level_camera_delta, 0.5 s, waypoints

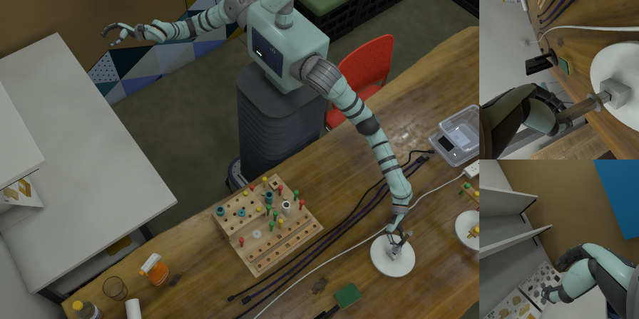R -550 1269 1283, -81 22 -55, -59 -15 80, 42, tips 13 12 104, 18 67 105, 3 67 105. L 571 1667 581, 47 53 -71, 84 -2 54, 10, tips 14 -27 104, 19 -50 105, 4 -50 105. Base. Camera 1809, -2 87 50, 100 3 0

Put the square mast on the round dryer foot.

R500500500500500500501i500500500m500500500 L500508499499499500490t502479492i498514494m500508496 B500500500
